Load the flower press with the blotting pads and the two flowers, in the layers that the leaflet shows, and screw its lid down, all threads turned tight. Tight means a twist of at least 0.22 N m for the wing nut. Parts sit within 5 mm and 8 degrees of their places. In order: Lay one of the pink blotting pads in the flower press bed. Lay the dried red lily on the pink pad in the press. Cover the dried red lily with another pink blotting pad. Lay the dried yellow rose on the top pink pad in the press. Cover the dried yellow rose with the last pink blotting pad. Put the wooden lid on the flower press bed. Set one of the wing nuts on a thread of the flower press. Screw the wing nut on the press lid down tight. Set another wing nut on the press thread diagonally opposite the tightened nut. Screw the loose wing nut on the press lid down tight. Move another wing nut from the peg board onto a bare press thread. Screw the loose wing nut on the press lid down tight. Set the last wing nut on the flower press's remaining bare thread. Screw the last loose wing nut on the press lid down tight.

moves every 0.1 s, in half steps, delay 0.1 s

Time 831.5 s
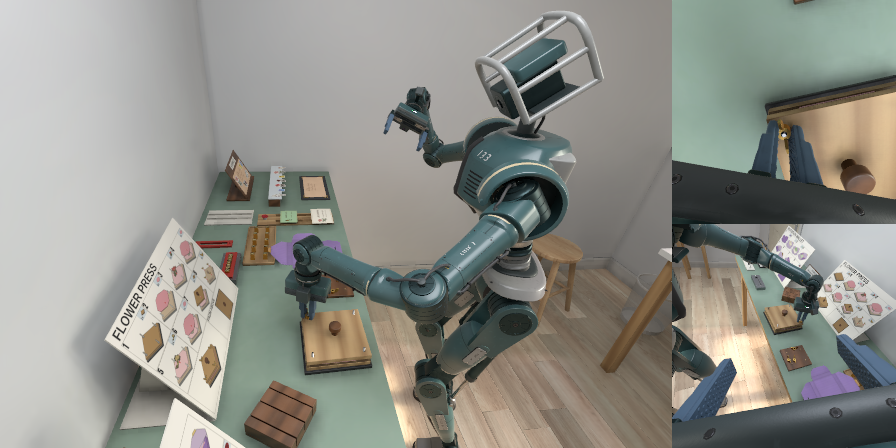C530 R560580530469547417409462513110e612615603 L493674430500600500596500471013e553612384

hold
hold
L500498498500500500505
L504476502500498500500
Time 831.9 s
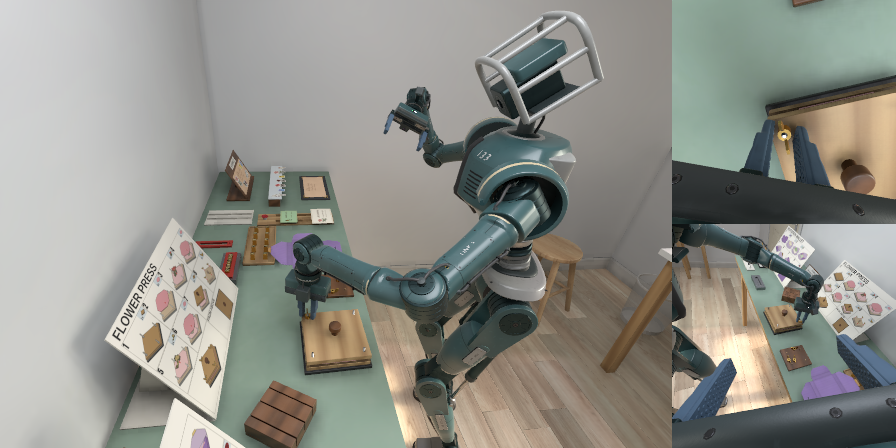C530 R560580530469547417409462513110e612615603 L493674430500600500595500470022e553612384

L507456511500494500500
L518462531500480500500
L530480548500468498500
L535490557500464498500
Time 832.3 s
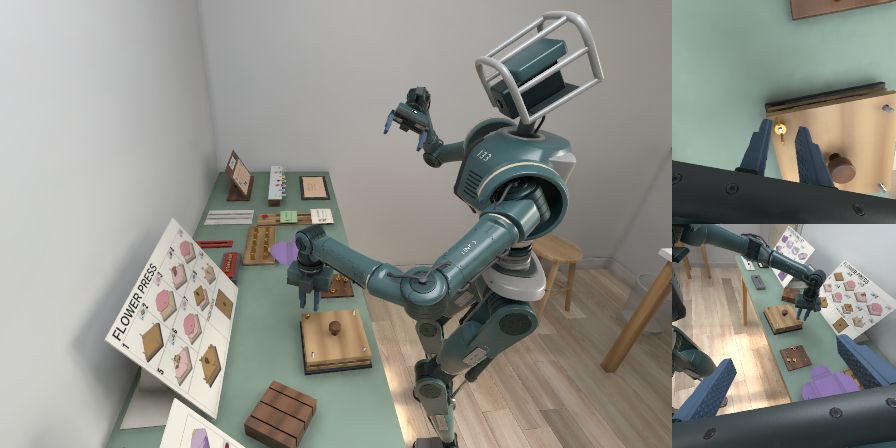C530 R560580530469547417409462513110e612615603 L495667434499600500597501477027e552611383

L535496559500462500500
L535500559500462500500e497524524
L535502557500462500500
L537504557500462500500
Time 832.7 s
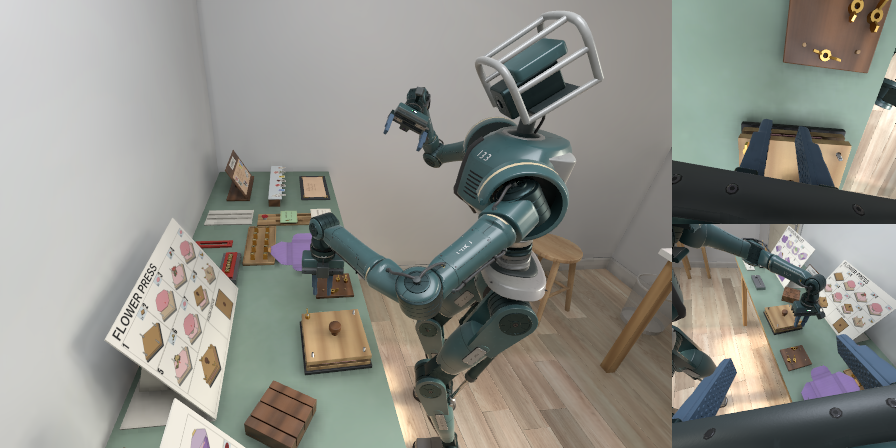C530 R560580530469547417409462513110e612615603 L504666448500600500600500509027e551616389

L535504559500462500500
L535506559500462500500
L535508559500462500500
L537512557500464500500
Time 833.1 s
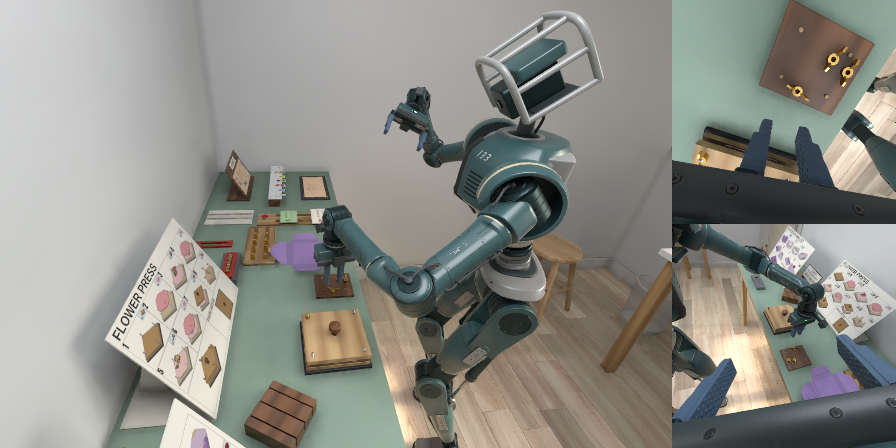C530 R560580530469547417409462513110e612615603 L512667461500600500593500538027e550620396

L535514557500464500500
L533516555500464500500
L532518550500466500500
L524516537500474500500
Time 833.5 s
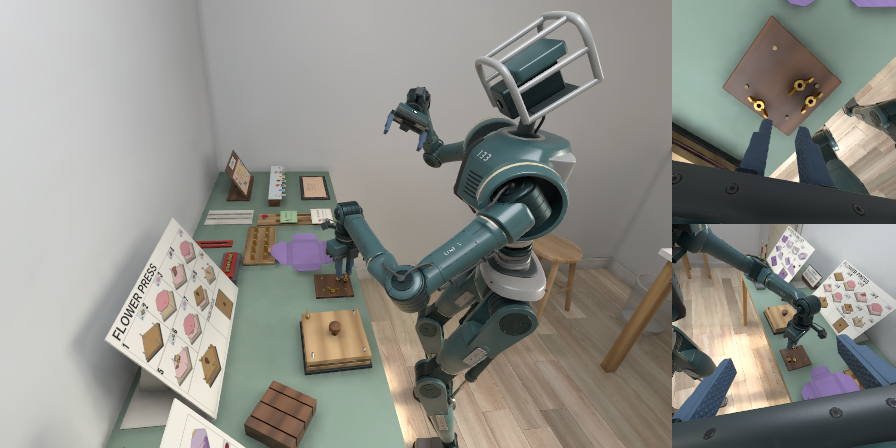C530 R560580530469547417409462513110e612615603 L520670473500600500579500561027e550626405

L515510526500484500500
L508506513500492500500
hold
hold
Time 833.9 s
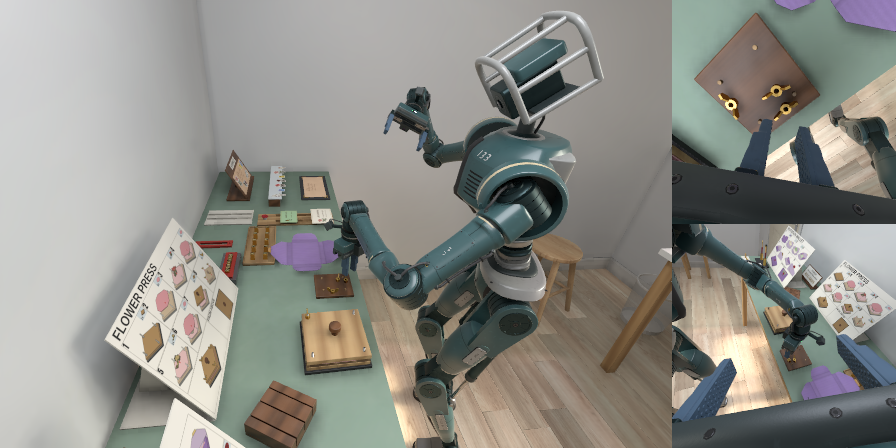C530 R560580530469547417409462513110e612615603 L523672478500600500572500570027e550628408

hold
L493512505
L489528509500498500500
L491536509
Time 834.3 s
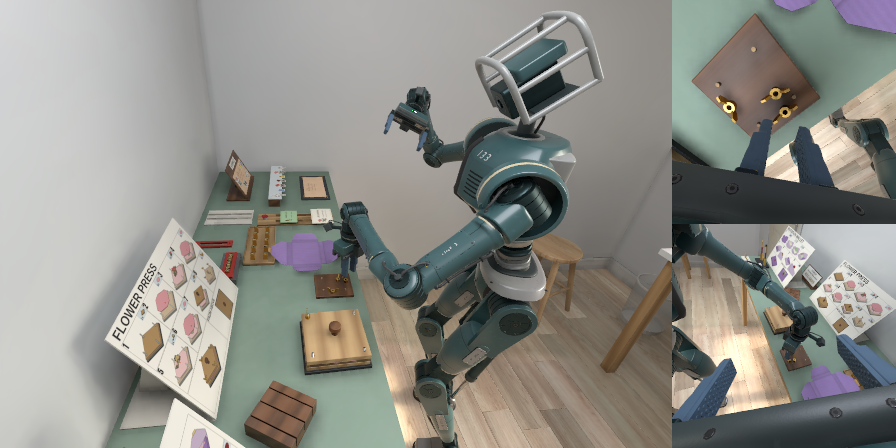C530 R560580530469547417409462513110e612615603 L522675479500600500571500570027e550628409

L493538505500498500500
L496534503
L498526502
L500514500
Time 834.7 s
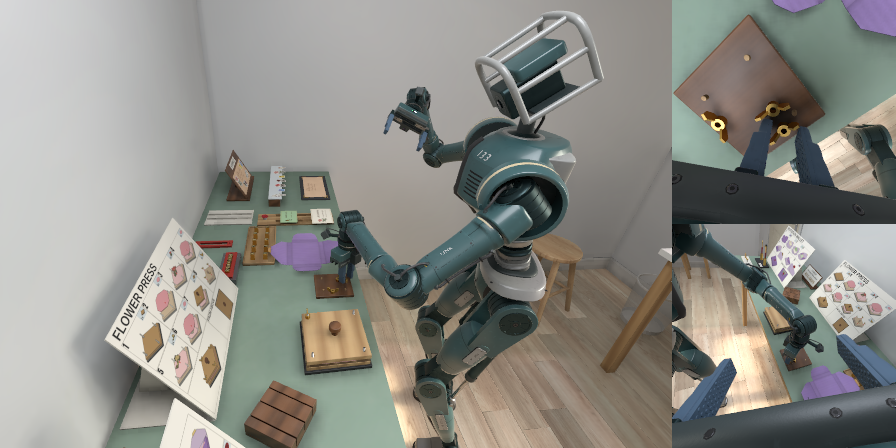C530 R560580530469547417409462513110e612615603 L521682480500600500571500571027e552630411

hold
hold
L500498500500500500473
hold
L500500500
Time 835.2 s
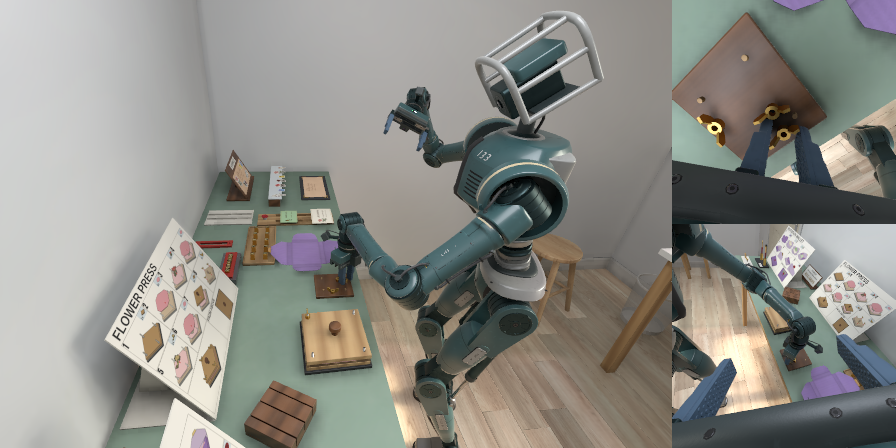C530 R560580530469547417409462513110e612615603 L521683480500600500571500571017e552630411

hold
hold
hold
L500476500
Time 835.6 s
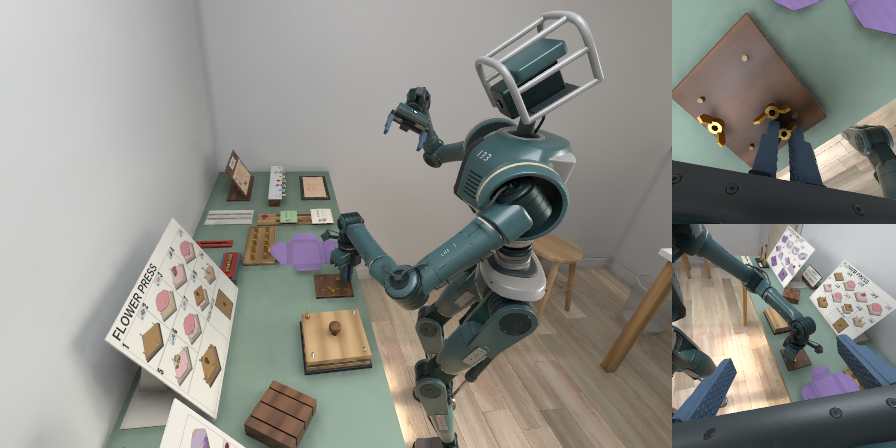C530 R560580530469547417409462513110e612615603 L521683480500600500571500571012e552630411

L501452494e495492493
L502444466
L508450435
L511460413500498500500
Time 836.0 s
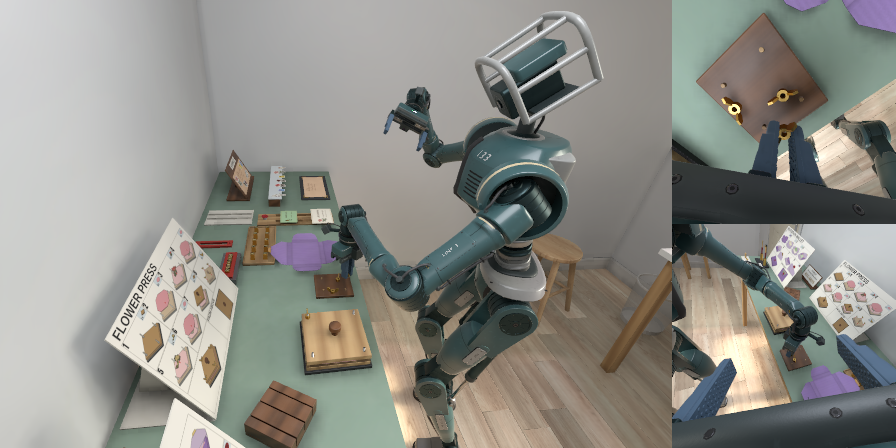C530 R560580530469547417409462513110e612615603 L522672472500600500571500571012e552627403

L514470403
L514474401
L512478401
L512482401
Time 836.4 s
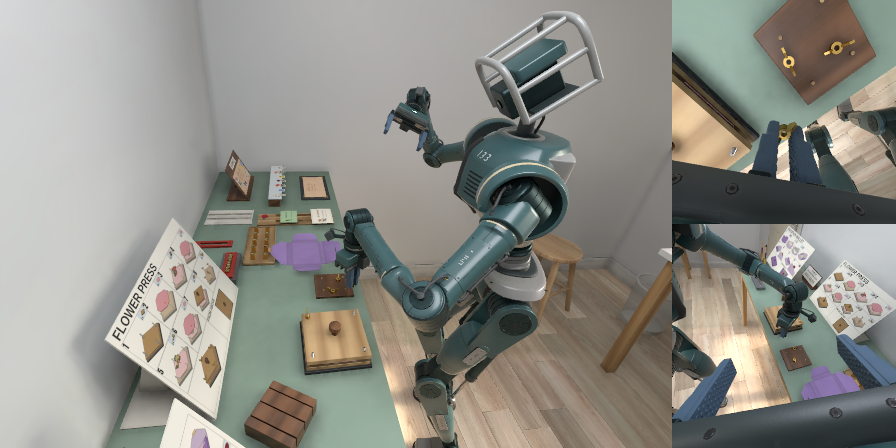C530 R560580530469547417409462513110e612615603 L525666450500600500570500571012e559621383

L515482399
L515484399500498500500
L513486399
L513490399
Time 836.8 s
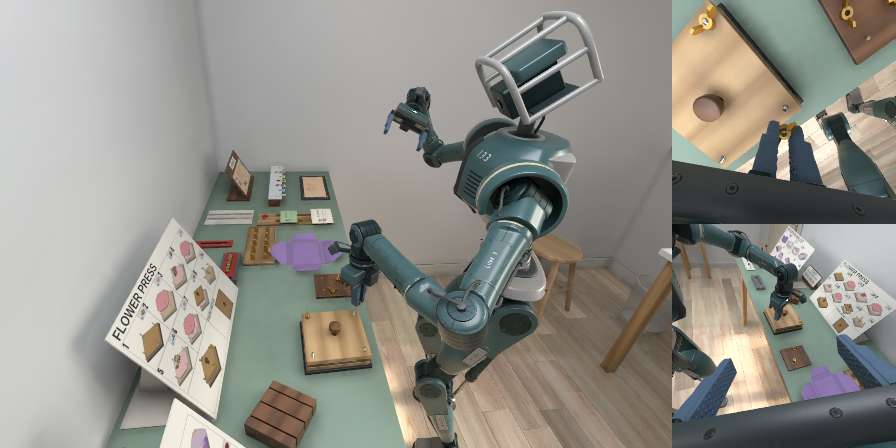C530 R560580530469547417409462513110e612615603 L528663431500600500569500572012e567613369

L512492401
L514496405498500500500
L513500415
L508510438
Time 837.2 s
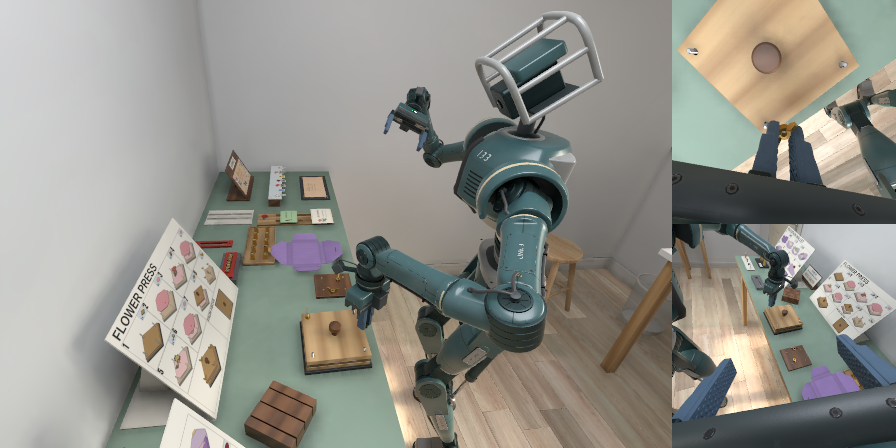C530 R560580530469547417409462513110e612615603 L531662407500600500569500572012e582593354

L504518466
L502514486
hold
hold
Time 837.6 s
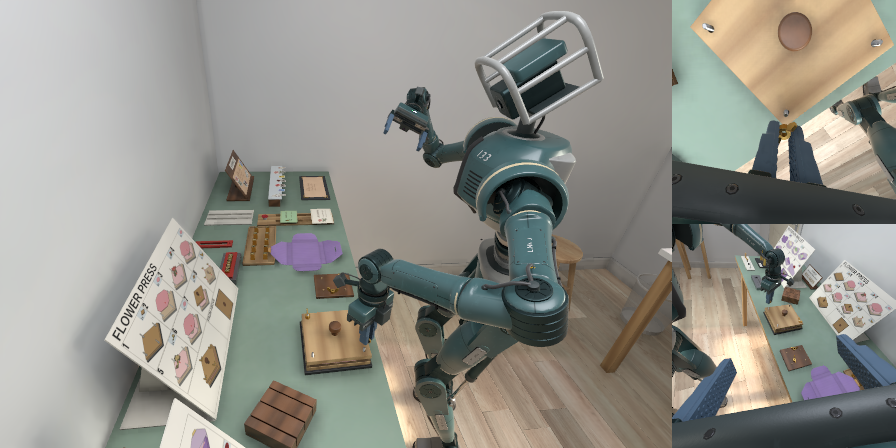C530 R560580530469547417409462513110e612615603 L531664403500600500569500572012e585590353

hold
L498516504
L497532508
L497536506
L500530502
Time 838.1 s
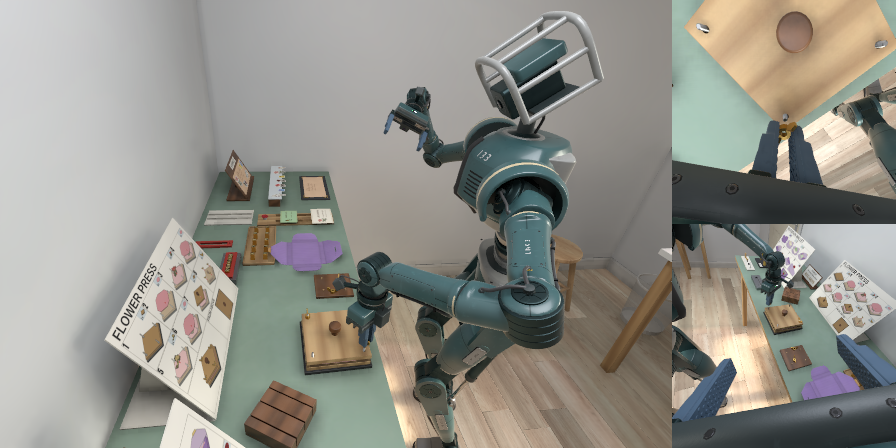C530 R560580530469547417409462513110e612615603 L531669404500600500569500572012e583594354

L500522500
L500514500
hold
L500502500
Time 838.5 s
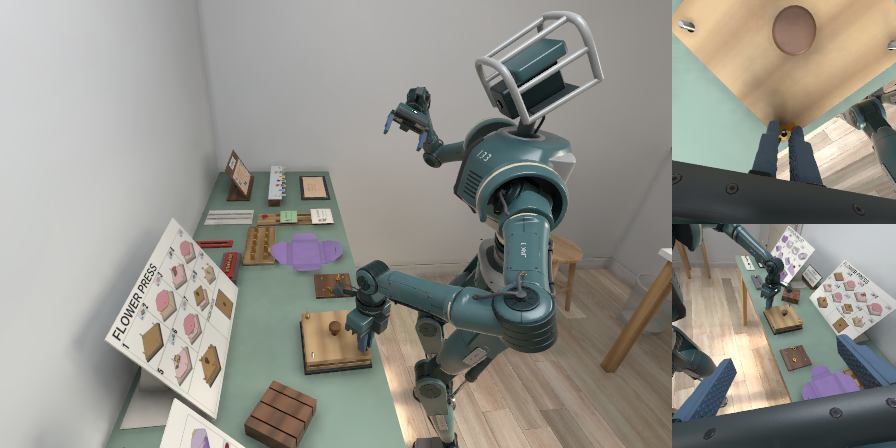C530 R560580530469547417409462513110e612615603 L531673404500600500569500572012e583595354

hold
hold
L500504500
L500508500500508500500
L500506500500546498500
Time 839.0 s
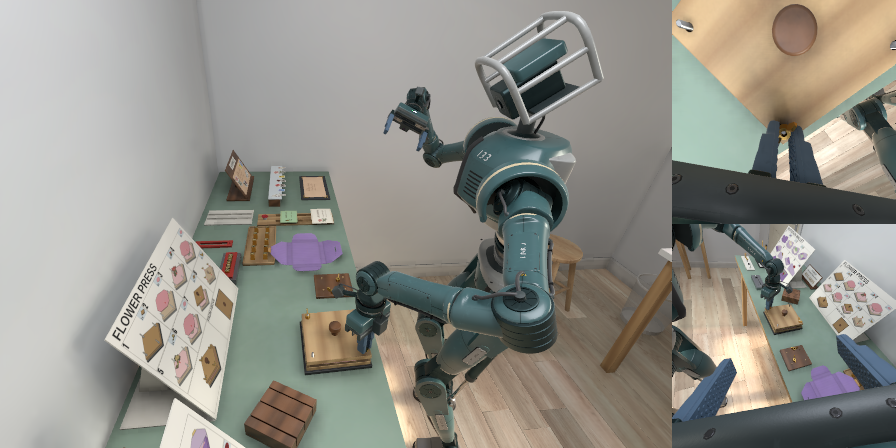C530 R560580530469547417409462513110e612615603 L531674404500600500570500572012e583596355

L500506500500586498500
L500506500500604498500
L502506500500608498500
L502506500500610498500
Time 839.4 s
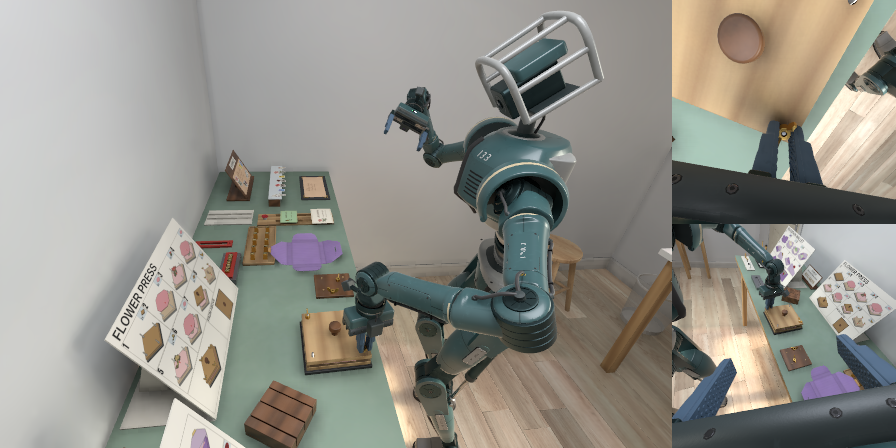C530 R560580530469547417409461513110e612615603 L531674404500600500599500517012e583595355

L500506500500602498524
L500506500500564498500
hold
hold
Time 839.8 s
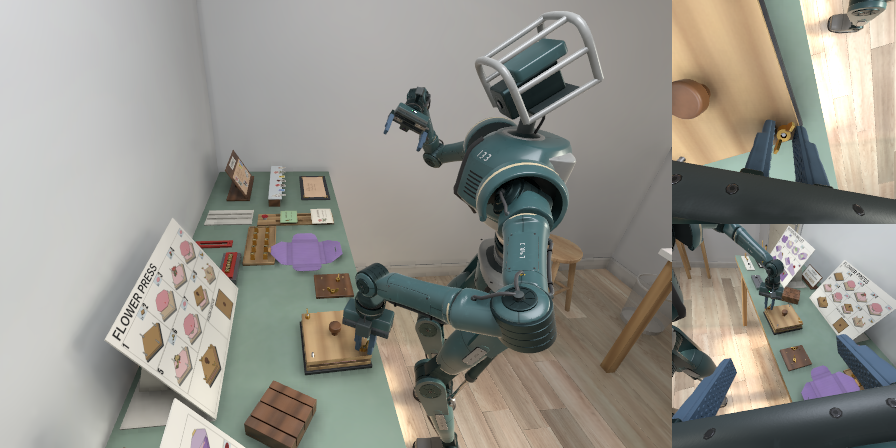C530 R560580530469547417409462513110e612615603 L531675404500600500591500459030e583596355

hold
hold
L502498500
L504490499
L510482501
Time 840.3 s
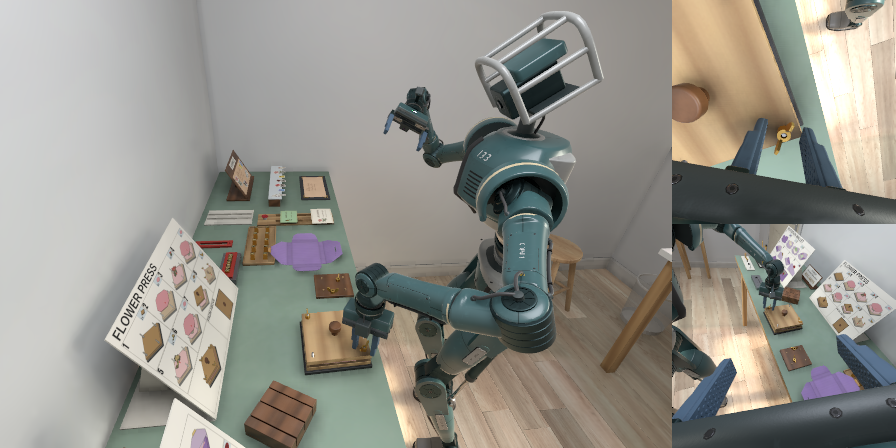C530 R560580530469547417409462513110e612615603 L531674404500600500591500459036e583595354

L520486517500496500500
L532496532500490500500
L540500517500488500500
L539500491500490500500
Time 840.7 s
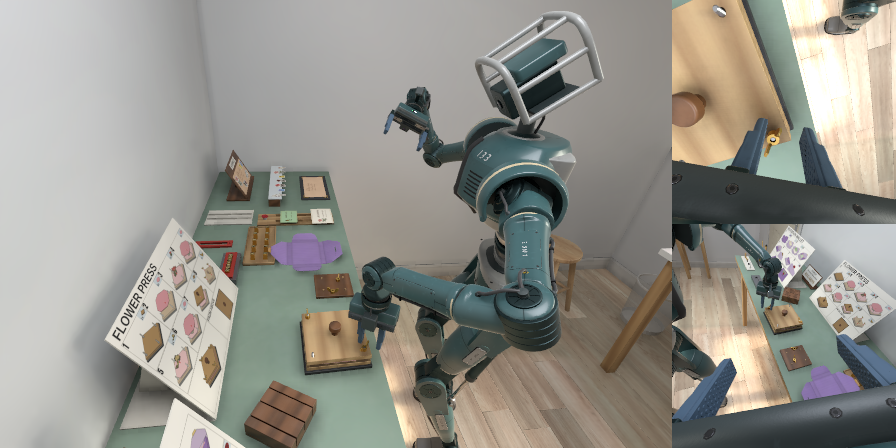C530 R560580530469547417409462513110e612615603 L536672408500600500593500463036e584593354

L525500463500490500500
L509502447500488500500
L484500448500488500500
L465500457498488500500
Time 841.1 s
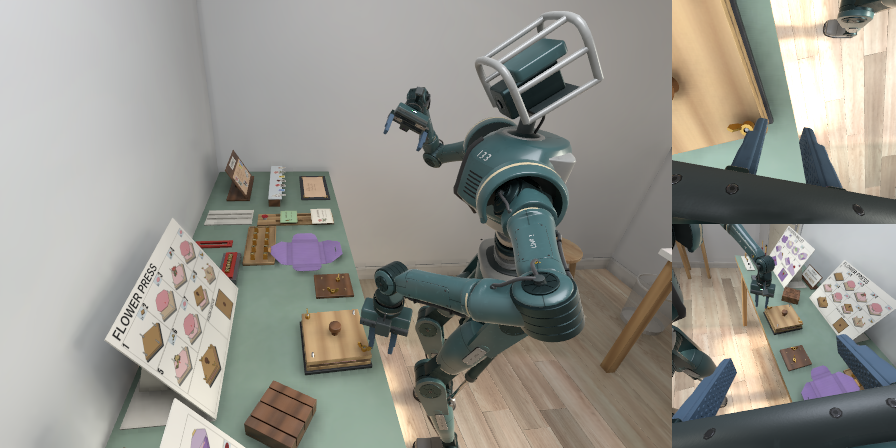C530 R560580530469547417409462513110e612615603 L540672400500600501596500471036e588584351

L455500488498488500500
L460502517500488500500
L474502543500488500500
L493500560500488500500
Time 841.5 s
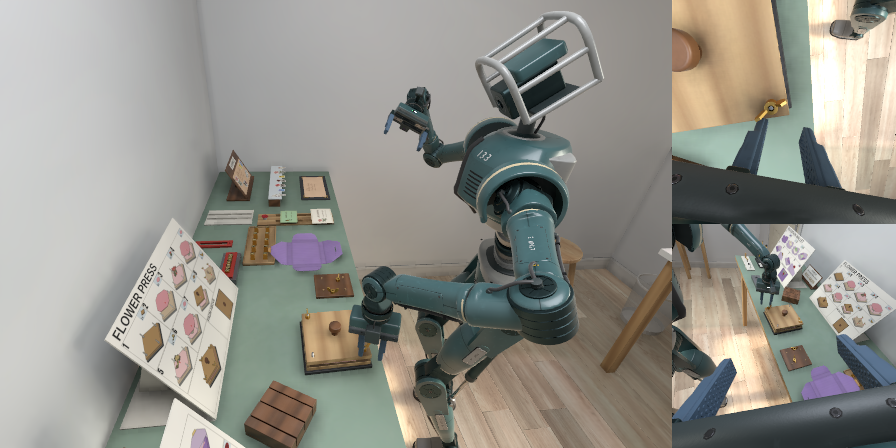C530 R560580530469547417409462513110e612615603 L532672399500600500598500480036e584592353

L517500559500488502500
L535500545500488502500
L543502511500488500500
L540502483502490500500
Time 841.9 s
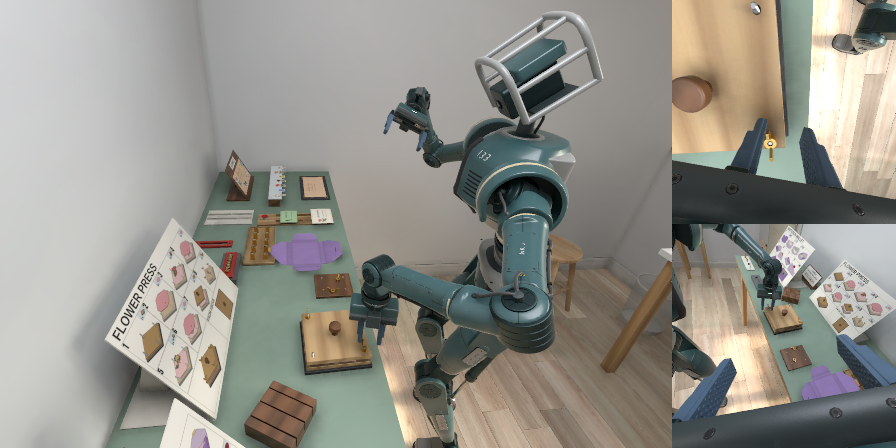C530 R560580530469547417409462513110e612615603 L536672410500600500599500490037e584594354

L526500457500490500500
L507500442500488498500
L482500447500488498500
L466500464500488500500
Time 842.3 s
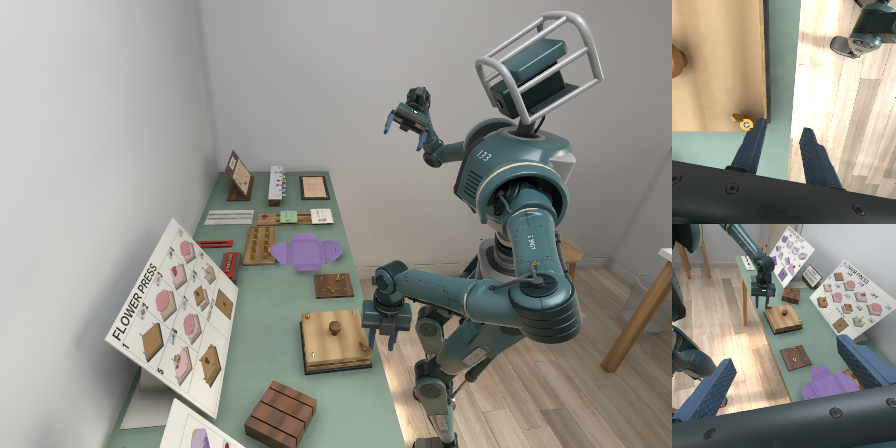C530 R560580530469547417409462513110e612615603 L540672401500600500600500498036e588585352

L458500497500488500500
L459500525498488500500
L472500549500488502500
L492500562500488502500
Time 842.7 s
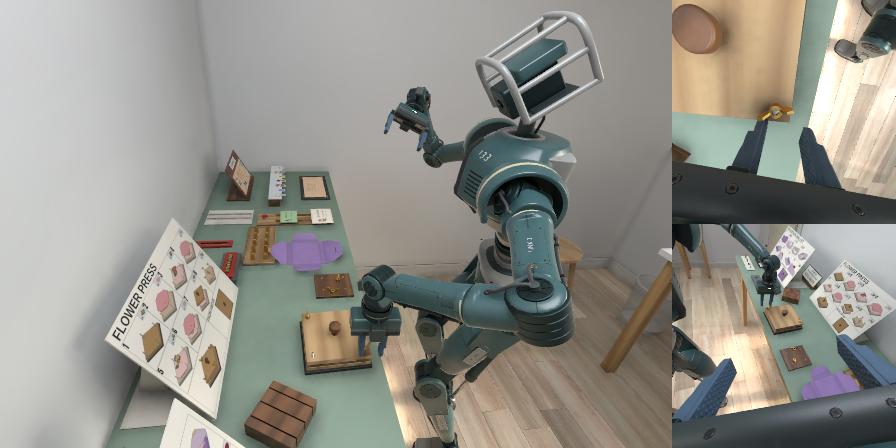C530 R560580530469547417409462513110e612615603 L532672402501600500600499507036e584594354

L517500557500488500500
L534500536500488500500
L542502503500490500500
L541502475502490500500
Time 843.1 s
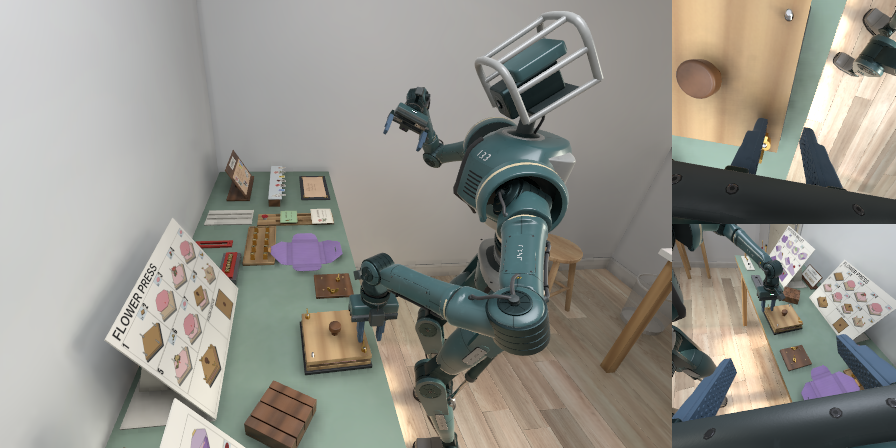C530 R560580530469547417409462513110e612615603 L536672411500600500599500516037e583596355

L526500453500488500500
L505500442500488500500
L484500452500488500500
L465500473500488500500
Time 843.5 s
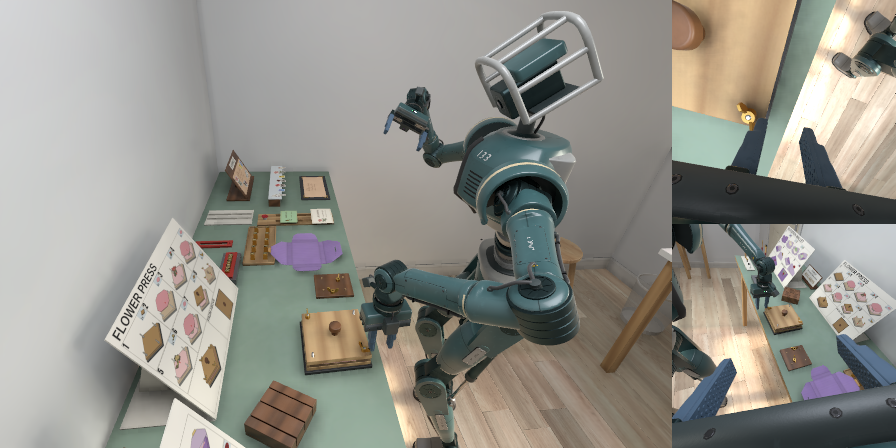C530 R560580530469547417409462513110e612615603 L541672403500600500597500524036e587587352

L455500504500488500500
L456500531500488500500
L471500553500488500500
L490500563500488502500
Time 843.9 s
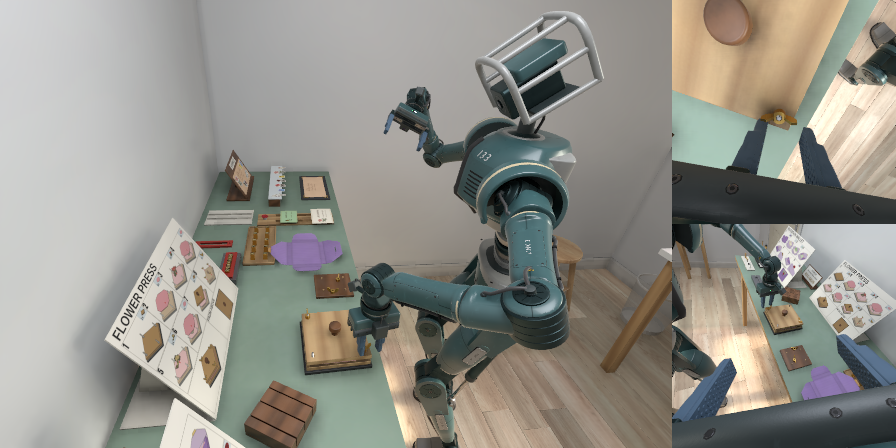C530 R560580530469547417409462513110e612615603 L532673404501600500594499534036e583597355

L516500548500490502500
L537502525500490500500
L545502496500488500500
L544500469500488500500
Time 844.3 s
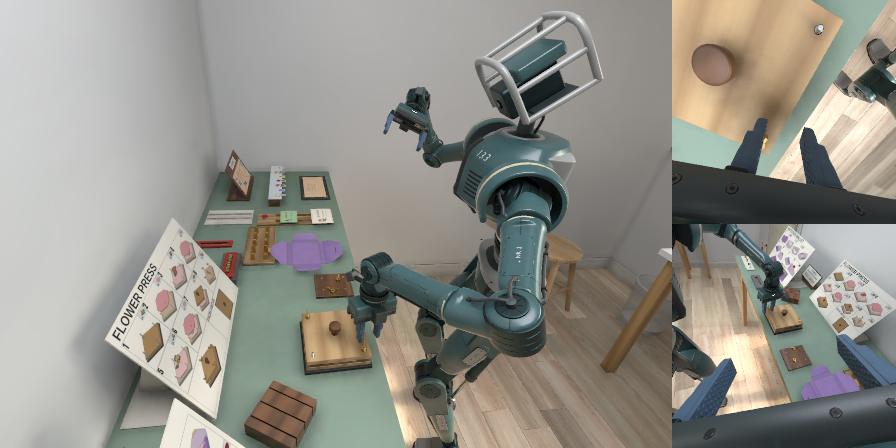C530 R560580530469547417409462513110e612615603 L536673412500600500591500542037e583597355

L527500449500488500500
L505500444500488498500
L479500459500488500500
L460500483498488500500
